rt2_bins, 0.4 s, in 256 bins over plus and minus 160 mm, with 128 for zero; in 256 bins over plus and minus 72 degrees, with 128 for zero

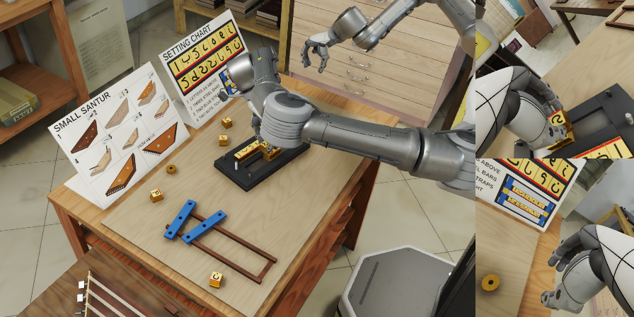R 623 -257 963, 0 0 -100, 96 -29 0, 40, tips 14 23 134, 26 79 135, 7 79 135, -11 43 71. L 601 150 926, -1 -1 -100, 97 -23 0, 20, tips 16 -33 133, 26 -70 135, 7 -70 135, -11 -46 60. Base. Camera 163 1063 1843, 36 -62 -70, -86 -50 0

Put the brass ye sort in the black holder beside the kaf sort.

0 128 128 128 128 128 128 155 128 128 128 128 128 128 128 128 128 128 128 128 129 131 115 128 128 123 242 128 129 129 128 128 128 128 128 128 128 128 128 128 128 128
